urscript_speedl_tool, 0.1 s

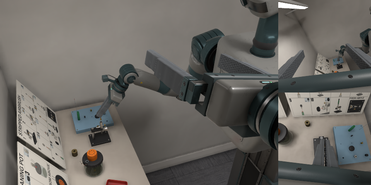R -188 915 1092, -55 83 -6, -10 0 99, 4. L 82 236 412, -39 16 91, 91 24 34, 128. Base. Camera 1078, 0 59 81, 100 0 0

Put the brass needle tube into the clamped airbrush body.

speedl(in_tool([-0.001, 0.001, 0.006, 0.00, 0.00, 0.00]), a=5) # right
rq_move(255) # right
speedl(in_tool([0.000, 0.000, 0.000, 0.00, 0.00, 0.00]), a=5) # left
rq_move(0) # left
set_base([0.000, 0.000, 0.00])
